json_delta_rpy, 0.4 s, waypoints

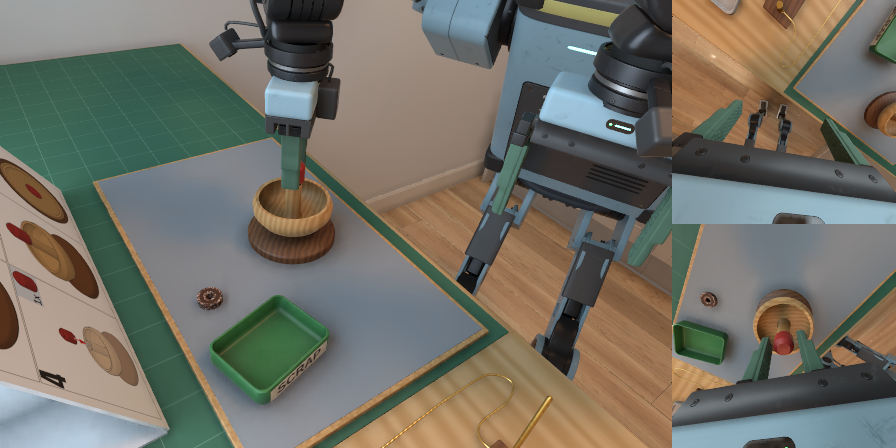R 500 -309 114, 0 0 -100, -91 -42 0, 36. L 502 -10 176, 0 0 -100, 0 -100 0, 110. Base. Camera 908 -41 426, -70 -35 -63, -51 86 9

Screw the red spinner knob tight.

{"right": {"position": {"x": 0.0, "y": 0.2, "z": 0.5}, "rotation": {"roll": -0.5, "pitch": -0.1, "yaw": 48.8}}, "left": {"position": {"x": 0.0, "y": 0.2, "z": 0.1}}}
